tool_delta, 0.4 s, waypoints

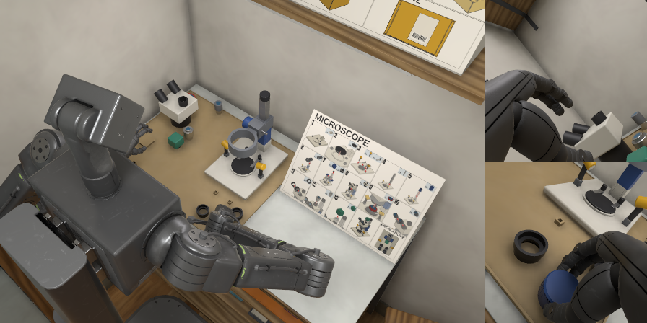R -90 1254 756, -24 97 9, 34 0 94, 32, tips 14 17 104, 20 61 105, 5 62 105, -8 34 52, -17 32 47. L -313 1125 989, 41 58 71, -29 82 -50, 51, tips 13 -7 105, 20 -71 105, 5 -71 105, -8 -34 55, -18 -33 50. Base. Camera 1278, 0 78 62, 100 0 0

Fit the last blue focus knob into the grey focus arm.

R505501480500500500485t502529490i498486496m500485495r499500497l500500497 L500500500500500500501t500500500i500500500m500500500r500501499l500500500
